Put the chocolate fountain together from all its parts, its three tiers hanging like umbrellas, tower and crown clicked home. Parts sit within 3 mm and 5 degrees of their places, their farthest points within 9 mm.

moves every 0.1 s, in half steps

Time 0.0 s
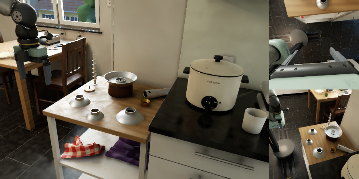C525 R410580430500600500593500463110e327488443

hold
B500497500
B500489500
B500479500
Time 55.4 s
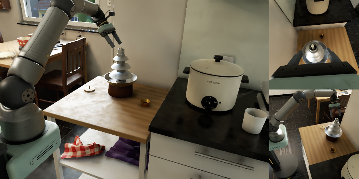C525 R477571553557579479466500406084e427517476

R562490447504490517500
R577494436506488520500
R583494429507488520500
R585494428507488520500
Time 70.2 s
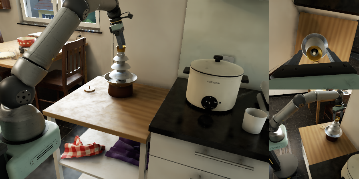C525 R484572553526596497488500401084e442518468

R486452497
R479438487
R468440463
R460454443e467440439
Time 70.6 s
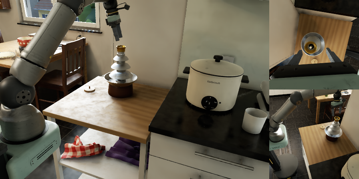C525 R478560547526596497488500401084e439513464

R459468430e464436428
R461478431e463444429
R471486448500500502500
R481492467
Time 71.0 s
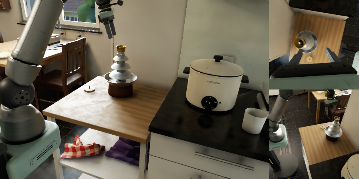C525 R471556534526597497488500401084e431501450

R493498486
hold
hold
hold
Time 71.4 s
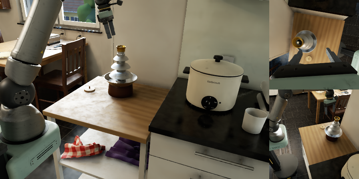C525 R471556533526597497488500401084e430500448

hold
hold
hold
hold
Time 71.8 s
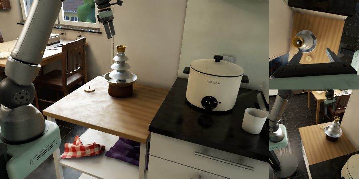C525 R471556533526597497488500401084e430500448

hold
hold
hold
hold
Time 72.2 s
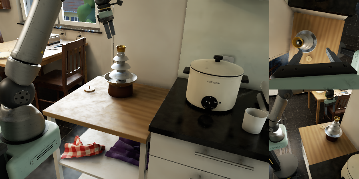C525 R471556533526597497488500401084e430500448

done
